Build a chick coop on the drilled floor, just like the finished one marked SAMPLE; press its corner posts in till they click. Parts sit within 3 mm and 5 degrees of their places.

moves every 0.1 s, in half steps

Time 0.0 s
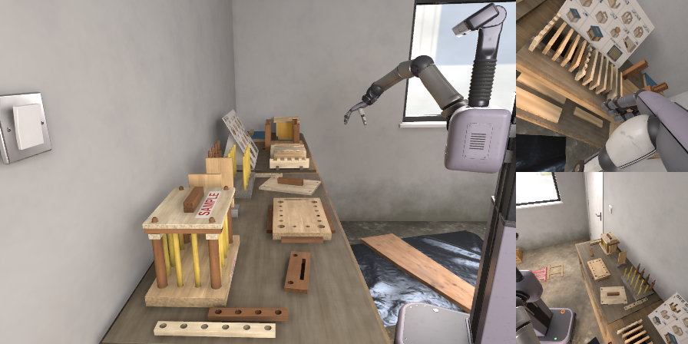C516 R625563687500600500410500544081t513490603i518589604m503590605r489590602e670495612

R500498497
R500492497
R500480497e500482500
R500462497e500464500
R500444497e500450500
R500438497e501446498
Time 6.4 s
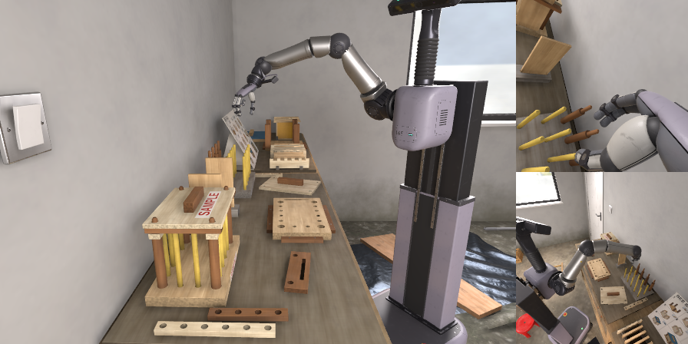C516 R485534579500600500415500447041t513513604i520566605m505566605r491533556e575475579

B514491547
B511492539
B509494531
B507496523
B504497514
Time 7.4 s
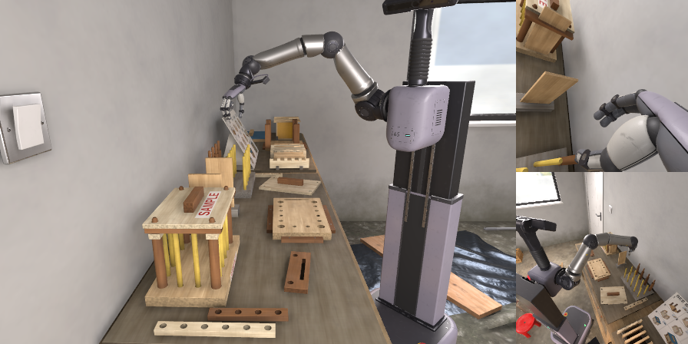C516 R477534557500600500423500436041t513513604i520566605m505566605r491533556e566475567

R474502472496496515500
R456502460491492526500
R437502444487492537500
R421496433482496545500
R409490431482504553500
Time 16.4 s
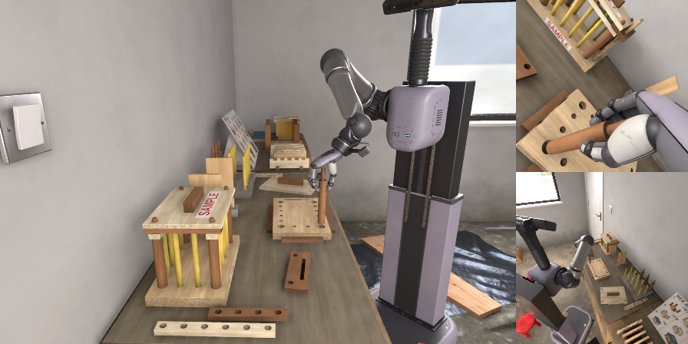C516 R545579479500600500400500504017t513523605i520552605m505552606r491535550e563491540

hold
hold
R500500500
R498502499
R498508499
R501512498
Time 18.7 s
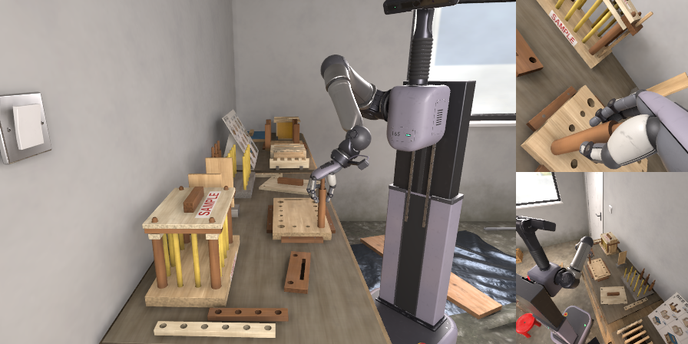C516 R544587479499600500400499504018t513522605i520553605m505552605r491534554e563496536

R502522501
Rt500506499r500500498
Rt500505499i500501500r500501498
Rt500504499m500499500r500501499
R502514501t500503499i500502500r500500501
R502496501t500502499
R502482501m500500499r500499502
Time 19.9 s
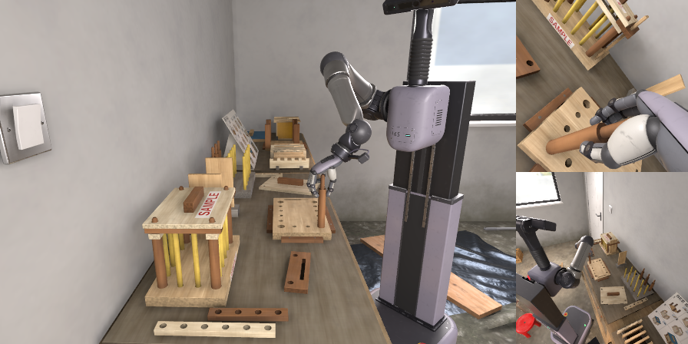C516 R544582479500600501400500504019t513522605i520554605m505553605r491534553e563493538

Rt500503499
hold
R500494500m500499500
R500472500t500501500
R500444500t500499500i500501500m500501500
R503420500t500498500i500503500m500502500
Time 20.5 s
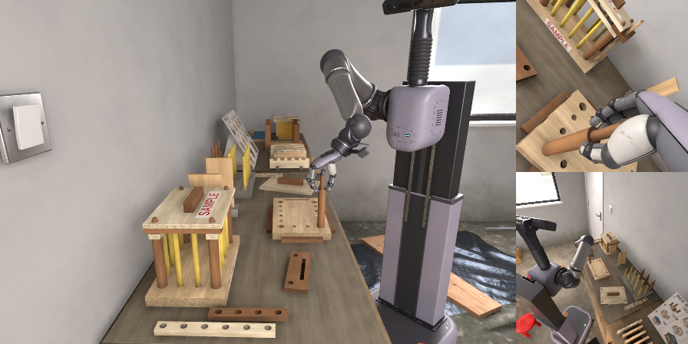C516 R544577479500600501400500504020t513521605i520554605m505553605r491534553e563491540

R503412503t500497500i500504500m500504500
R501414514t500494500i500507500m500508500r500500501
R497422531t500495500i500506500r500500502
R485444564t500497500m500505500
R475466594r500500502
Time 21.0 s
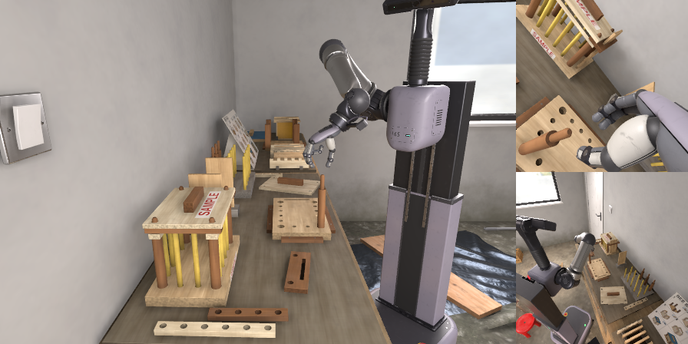C516 R543561486500600501400500504033t513516605i520561605m505561605r491534554e564483550

R460482613
R446486617
R431486612
R422488604
R414488598
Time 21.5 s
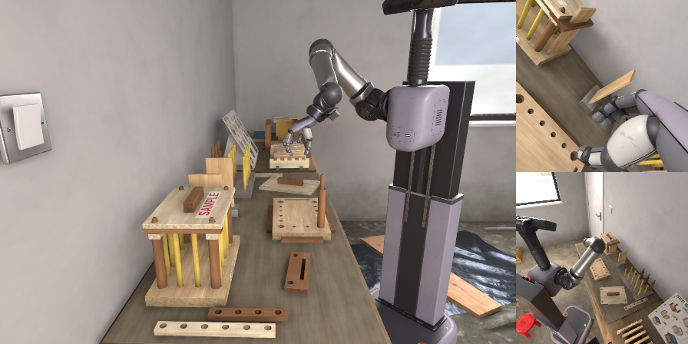C516 R529558510500600500400500504033t513516605i520562605m505562605r491534555e559480575

R410488594
R408486593
R407486594
R407486594
R408486593
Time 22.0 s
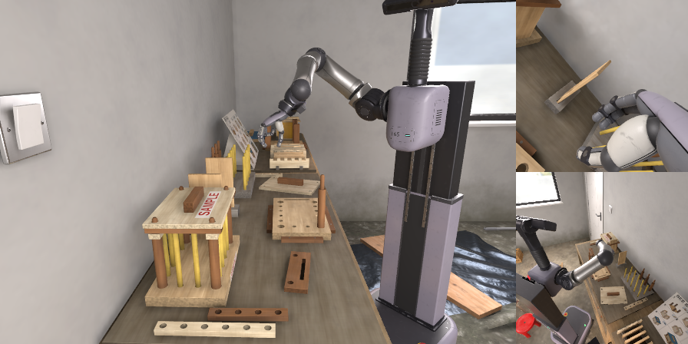C516 R508555530500600500400500504033t513516605i520562605m505562605r491534555e557486595

R407486591
R407486591
R407486591
R408486593
R407486594
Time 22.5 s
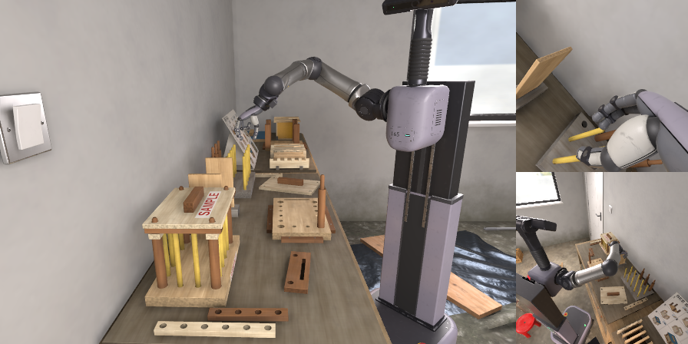C516 R487552550500600500400500504033t513516605i520562605m505562605r491534555e557494608

R407488594500502500500
R407486594
R407486591
R407486591
R407490591500500503500
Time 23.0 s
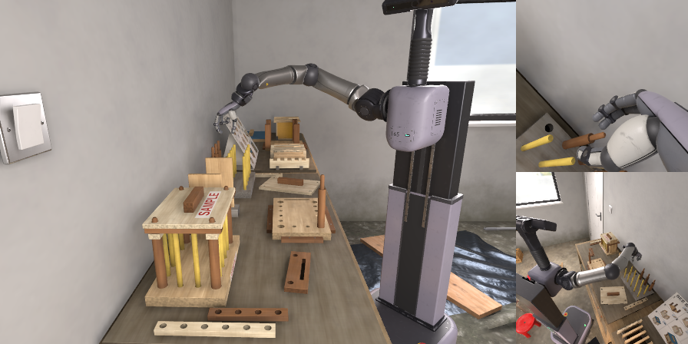C516 R466550571501600500400501505033t513516605i520562605m505562605r491534555e554500610

R412508588
R421532580
R441568560
R462596539
R482608519
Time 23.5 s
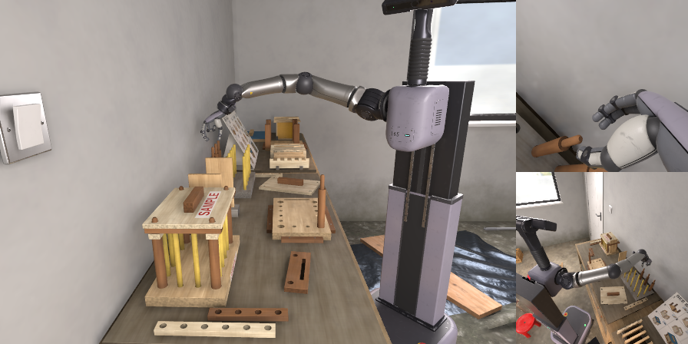C516 R452562585500600500400500505033t513516605i520562605m505562605r491534555e548508605

R495604506
R502594501
R504586498
R504574498
R504560498
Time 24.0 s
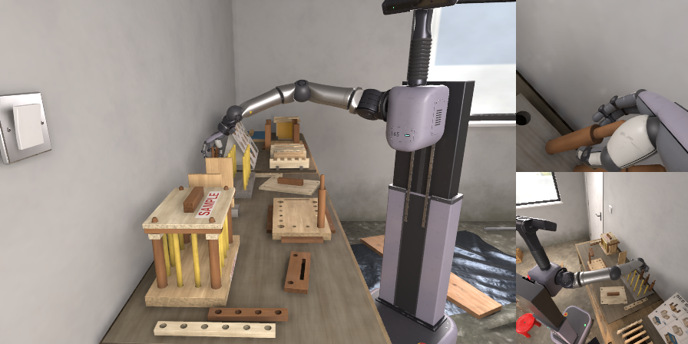C516 R452582585500600500400500505033t513516605i520562605m505562605r491534555e545516603

R503538500
hold
hold
hold
hold
Rt500506500i500495500m500495500
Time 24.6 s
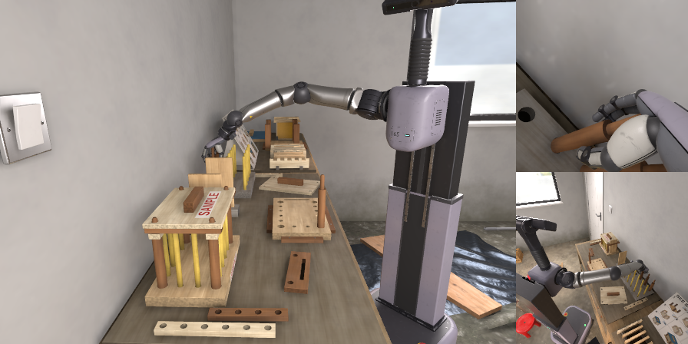C516 R452585585500600500400500505033t513516605i520562605m505562605r491534555e544518602

hold
Rt500506500m500495500
Rt500505500i500495500m500495500
Rt500505500i500495500m500495500
Rt500505500i500495500m500495500
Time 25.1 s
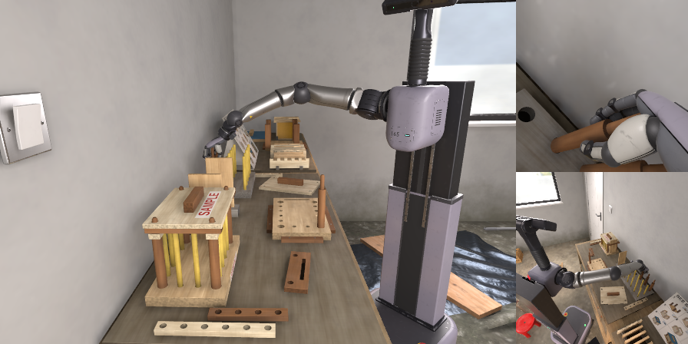C516 R452585585500600500400500505018t513524605i520554605m505554605r491534555e544518602

Rt500500499i500495500m500497500
Rt500505498i500499499m500499499
Rt500508498i499499499m500498499r500500498
Rm500499499
R504486498t501507499i499497500m500497499r500500497
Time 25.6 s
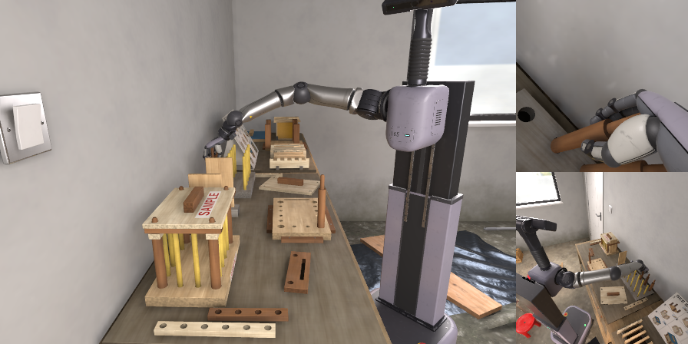C516 R452585585500600500400500505017t513525604i520554605m505554605r491534554e544518602

R504462498
R504432495i500496499r500500498
R506404492
R513386482r500500498
R522376468
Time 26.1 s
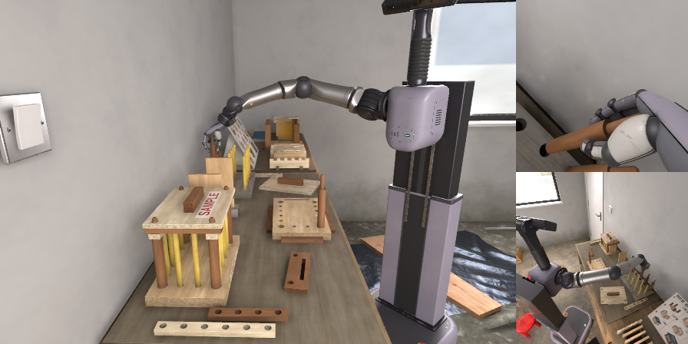C516 R453569583500600500400500505017t513525605i520554605m505554605r491534551e547512605

R531374451e521442502
R540378437r500501499
R546386427
R552394421
R555406410
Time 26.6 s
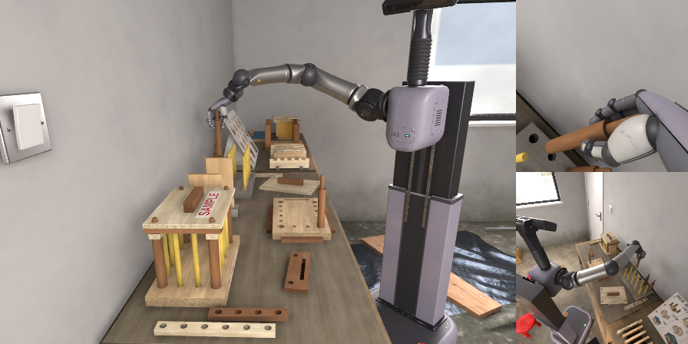C516 R461544569499600500400499505017t513525605i520554605m505554605r491535550e551500604

R563424401
R568448392
R571478385
R573506383
R570530384
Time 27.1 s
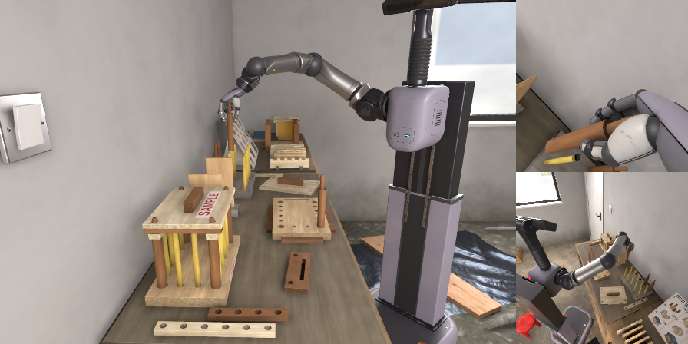C516 R476537545499600500400499505017t513525605i520554605m505554605r491535550e554490598

R569546388
R568554389
R569558391
R569556388e498484422
R569556388
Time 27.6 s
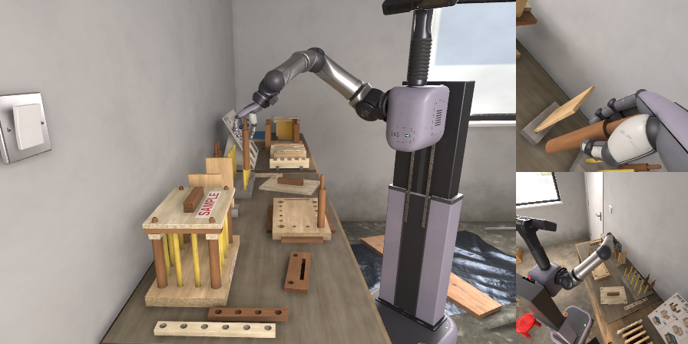C516 R490549522500600500400499505017t513525605i520554605m505554605r491535550e554486584

R569556388
R569558391
R568558392
R569556391
R569556391
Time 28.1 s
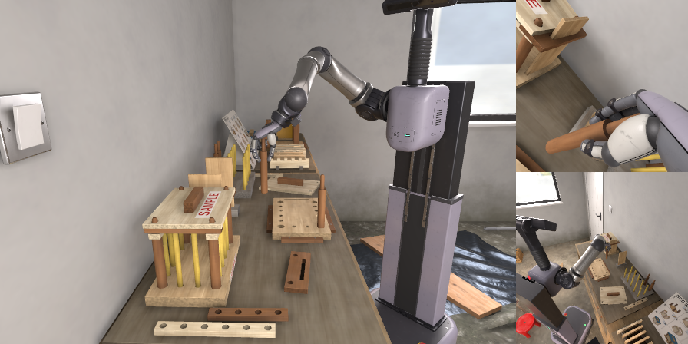C516 R503560500500600500400500505017t513525605i520554605m505554605r491535550e554487564

R566560394
R562568403
R549572424
R532570453
R517552477
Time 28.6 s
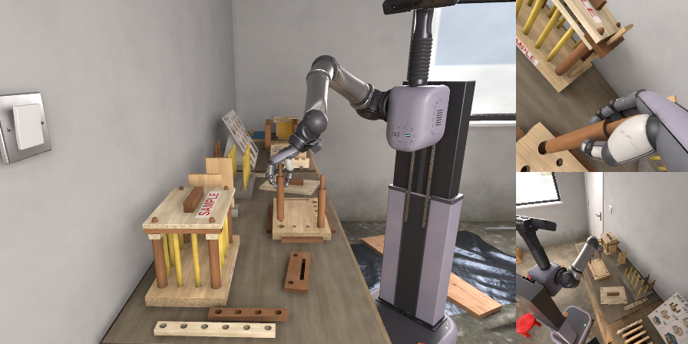C516 R515577481500600501400500505017t513525605i520553605m505554605r491535550e556495545

R508528494
R503510500
hold
hold
hold
R500498503
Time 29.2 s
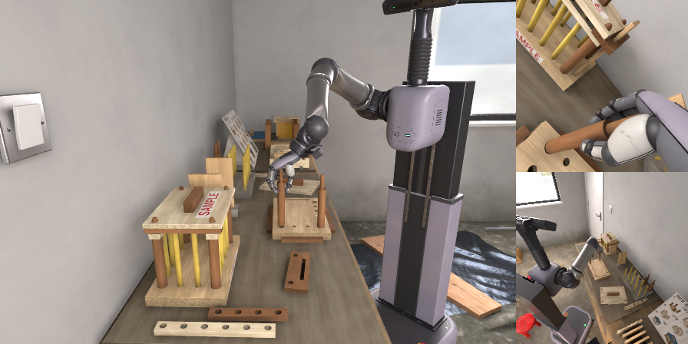C516 R515579480500600500400500505017t513525605i520553605m505554605r491535550e556498543

R498500506
R498506506
R500512503
R502514501
R503514500
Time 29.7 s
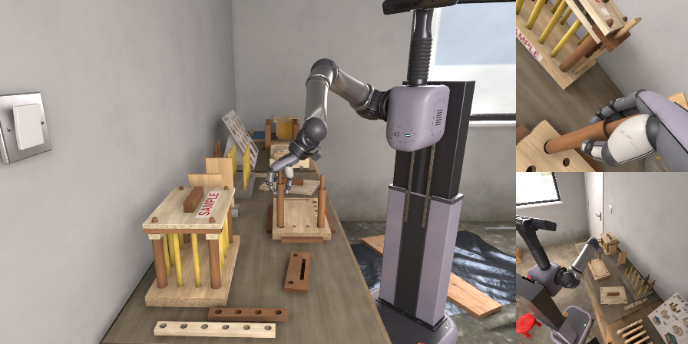C516 R514581481500600500400500505017t513525605i520553605m505554605r491535550e556498543

hold
R503504500
hold
hold
hold
R501508498503500500500t500503499i500499499m500498499
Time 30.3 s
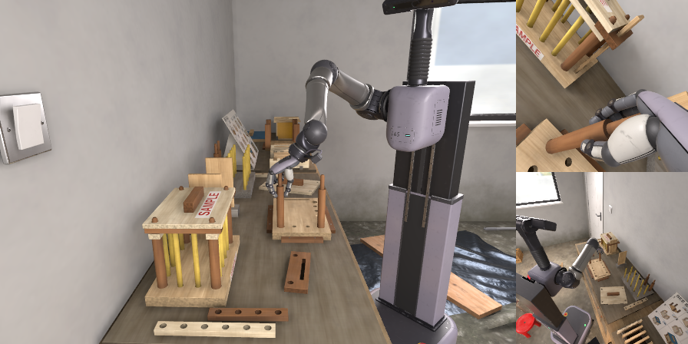C516 R514583481500600500400500505017t513525605i520553605m505554605r491535550e556499543

R503518497506500500500t500499500i500499500m500499500
R503522497i500501500m500501500
R501520498t500501500i500500501m500501500
R501518498m500500499
R502518501i500499500m500499500
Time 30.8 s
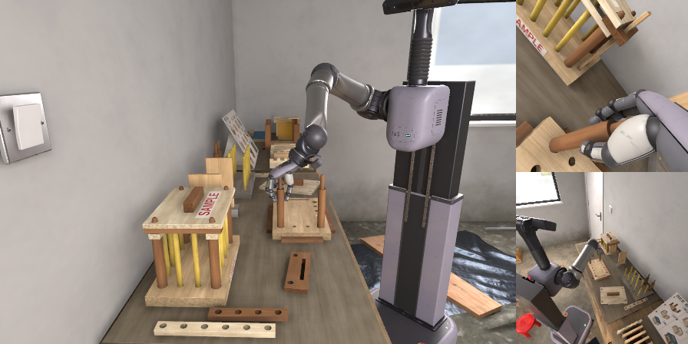C516 R514586481500600502400500505019t513523605i520554606m506554605r491535550e556502541

R502522501
R502526501
hold
Rt501503500
Rt501504499
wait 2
R502506501
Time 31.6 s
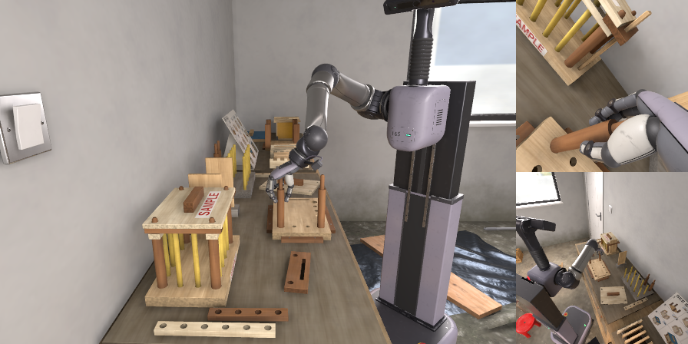C516 R514586481499600502400499505018t513523605i520553605m505554605r491535550e555503540

R502488501t500504499
R500478500t500505499
R500470500
R502472501
Rm500500499
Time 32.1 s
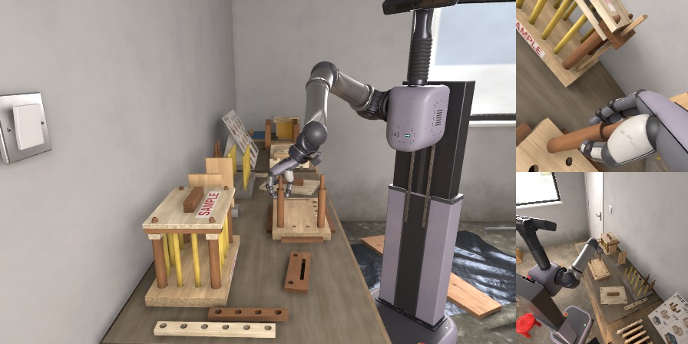C516 R514583481500600503400500505018t513523605i520554605m506554606r491535550e556500542

R502494501t500505499
hold
hold
R502470501t500496500i500508500m500509500r500500501
R500442500t500495499i500510499m500510500r500499503e511470512
R500416500t499494499i499508499m500508500r500499504
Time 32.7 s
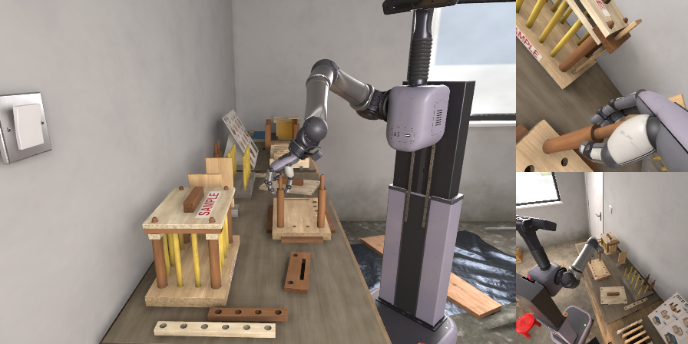C516 R514580481500600503400500505023t513522605i520557606m506558605r491535550e556498543

R502408504t499495499i499503500m500502500r500499504
R497398516t500497500r500500503
R489396538500502500500
R475416570500504500500
R464446598500506500500
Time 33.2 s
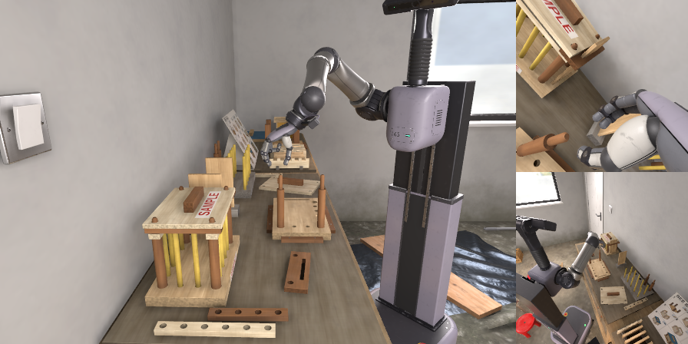C516 R512558486500600502400500506034t513516604i520562605m506563605r491534555e558488552

R456474617500506500500
R452492625500508500500
R451498626500508500500
R452500625500508500500
R454500626500508500500e498500595
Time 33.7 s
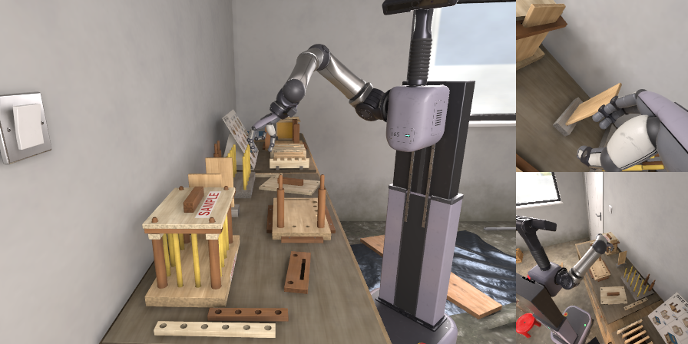C516 R501555512500600502401500511034t513516604i520562605m506563605r491534555e555485574

R454502626500508500500
R454502626500506500500
R452502625500506500500
R451500626500508500500
R452500625500508500500
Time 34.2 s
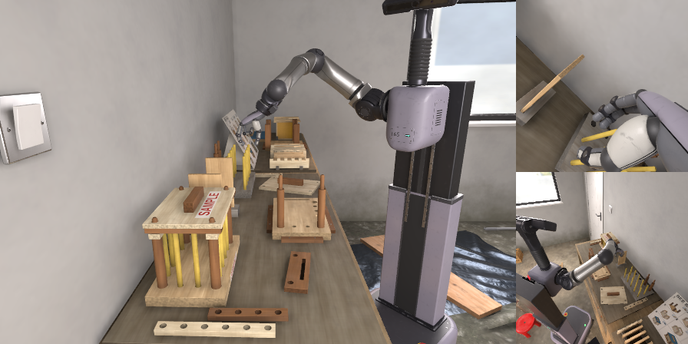C516 R491555537500600501401500516034t513516604i520562605m506563605r491534555e555487595

R452500625502508501500
R452500625502508501500
R451500626502508501500
R452500625500508500500
R452502625500508500500
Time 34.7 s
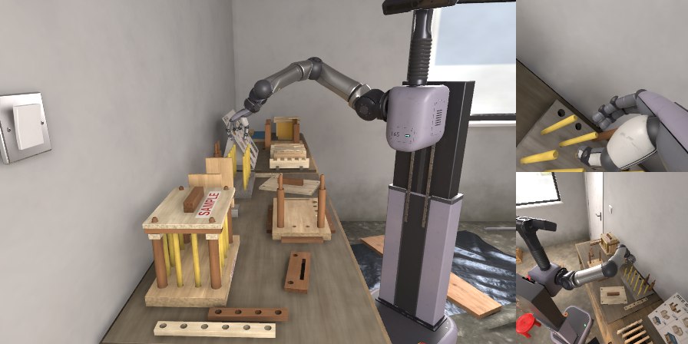C516 R479556567500600501402500522034t513516604i520562605m506563605r491534555e558495611

R451502623500508500500
R442500618502508501500
R431500612500508503500
R417502600
R409508586500506500500
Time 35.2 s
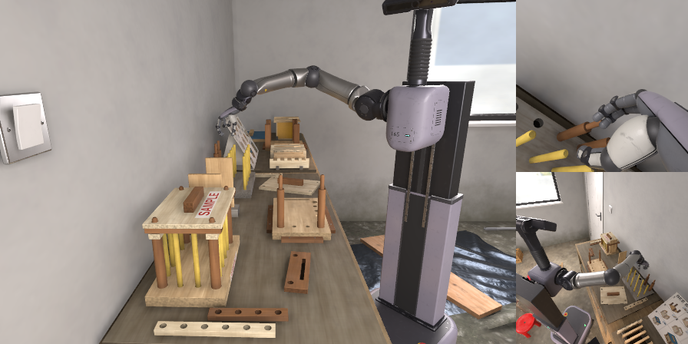C516 R465556593500600500404500527033t513516604i520562605m506563605r491534555e557503616

R420530563500506500500
R439556540
R468580520500504503500
R486592507
R497592500
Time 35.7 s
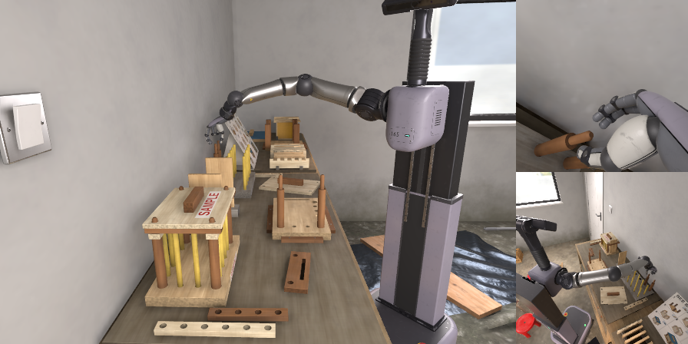C516 R453569602500600500405500530033t513516604i519562605m506563605r491534555e549511608

R501586498
R501574498
R504562498
R504538498
R504518498
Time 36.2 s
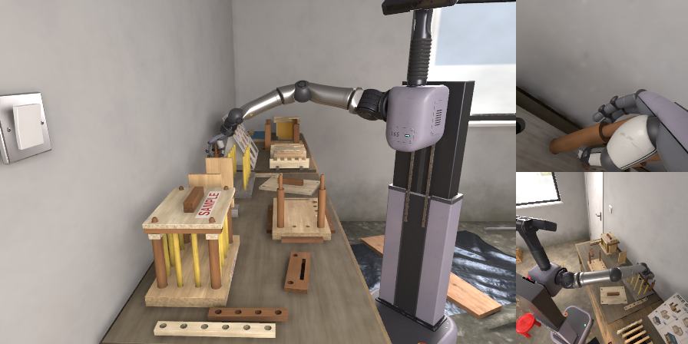C516 R452585602500600500405500531033t513516604i519562605m506563605r491534555e546517606

hold
hold
hold
Rt500504500i500495500m500496500
hold
Rt500504500i500495500m500496500
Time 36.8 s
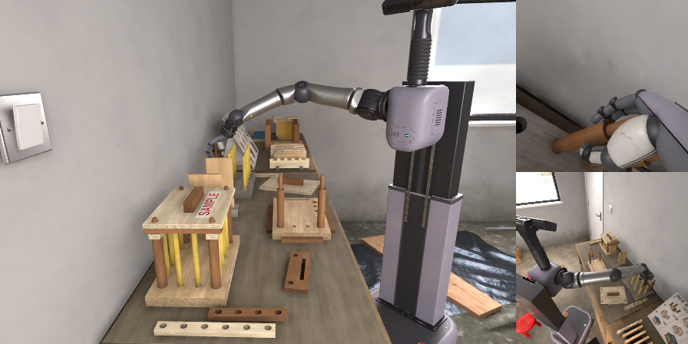C516 R452585602500600500405500531028t513519604i520559605m506560605r491534555e546517605

Rt500503500i500495500m500496500
Rt500503500i500495500m500496500
Ri500495500m500496501
Rt500503501i500495500m500496501
Rt500503500i500495500m500495500
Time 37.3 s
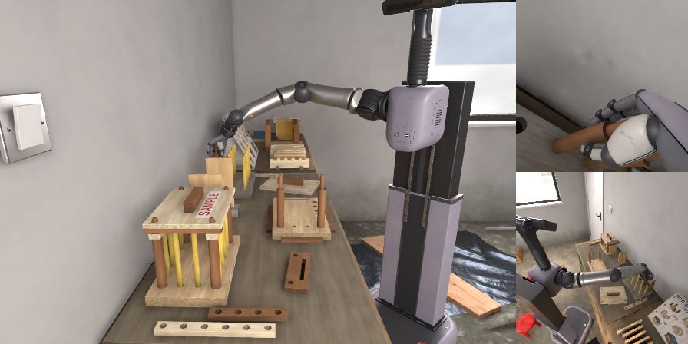C516 R452585602500600500405500531018t513522605i520552606m505554606r491534555e546517605

R503498500t500499500i500499500m500494500
Rt500502499i500498499m500498499
Rt500507499i500497499m500498499
Rt500510498i500496499r500500497
R503486500
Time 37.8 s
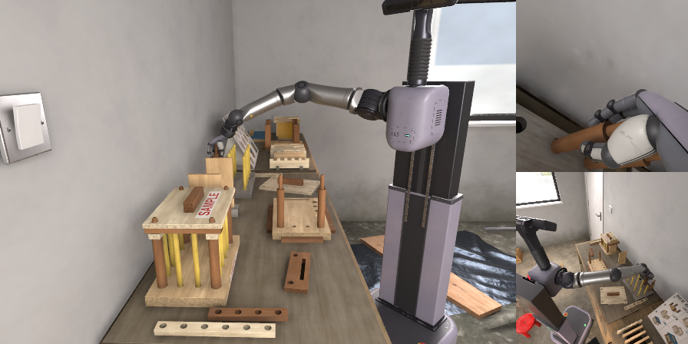C516 R452585602500600500405500531016t513523605i520551606m506552606r491534554e546517606

R503464500t500507499m500497499
R501434498r500500498
R503408497t501507499r500500498
R504388498
R504374498500502500500
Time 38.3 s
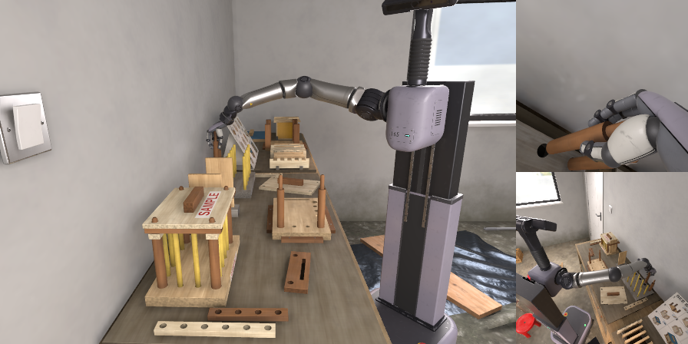C516 R452569602500600500405500531016t513523605i520551606m506553606r491534551e548512608

R511368493500506500500r500501499e515450497
R521366484
R539376470500508500500
R560390454
R579410441503508500500
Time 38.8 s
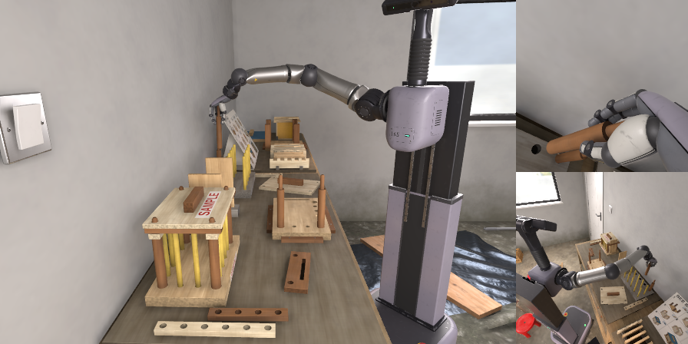C516 R458545598499600499406500535016t513523605i520551606m506553606r491535550e554501609

R592430431501508498500
R592456429e529500543
R581474438501506498500e511544549
R567488449e498560543
R559492455500504500500e495550527
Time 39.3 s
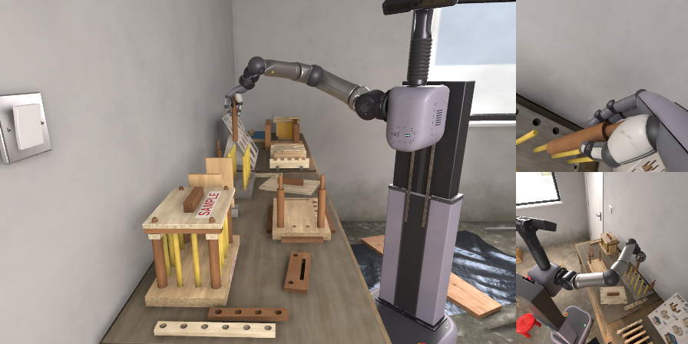C516 R476535584500600500408499539016t513523605i520551606m506553606r491535550e559501618

R569504446500504500500t502507498e495546522
R587516432500506500500e493548518
R597532425500508500500e490550512
R600544422498508499500e489544507
R599552424498508499500e488524495
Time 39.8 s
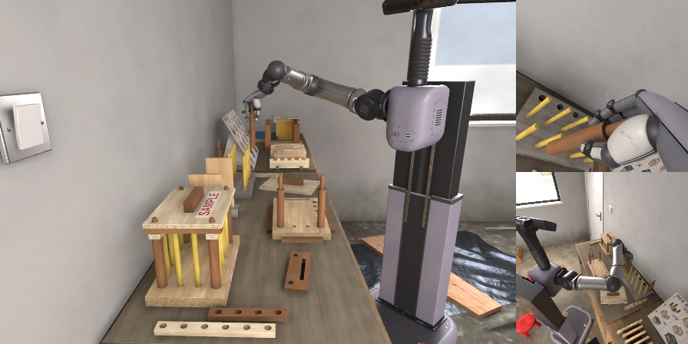C516 R495540569499600500410499543016t514523605i521551606m506552606r491535550e558511622

R599554424
R600556422501506498500
R601556421501506498500
R600558422500508497500
R600556422498508499500
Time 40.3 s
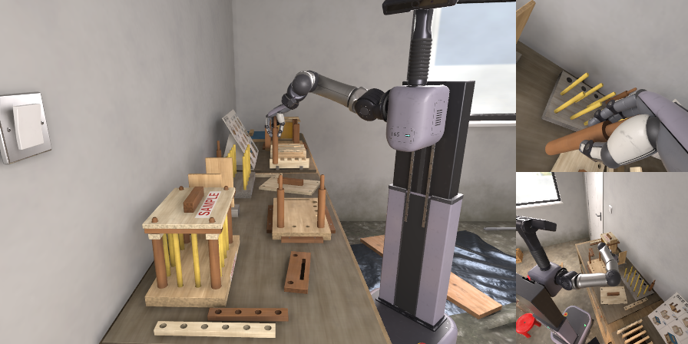C516 R516553553499600501412499548016t514523605i521551606m506552606r491535550e555507616

R599556424498508499500
R600556422498506499500
R600556422500506497500
R600556422500506497500
R593562427498506499500
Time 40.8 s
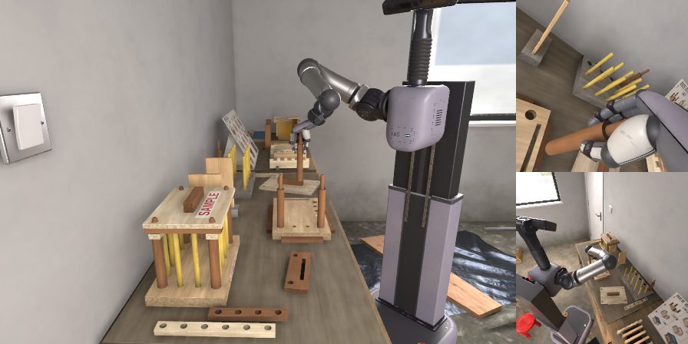C516 R537565537499600501415499552016t514523605i521551606m506552606r491535550e551495597

R585570433498504499500e479494380
R564572452e481512402
R539566473498502499500
R518546489t500507499i499495499
hold
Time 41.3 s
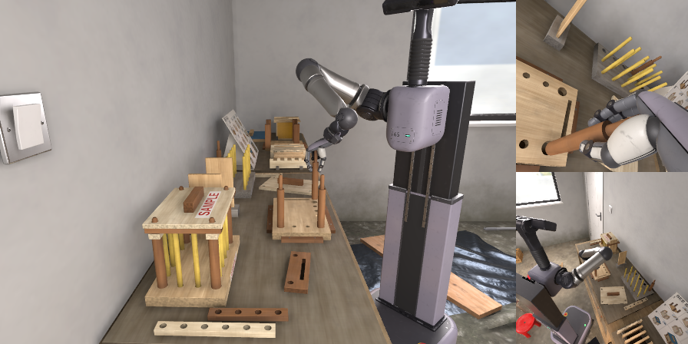C516 R548578529499600500416499554016t514523605i520551606m506552606r491535550e547496577

hold
R501500498
hold
hold
R500500497
R497502497
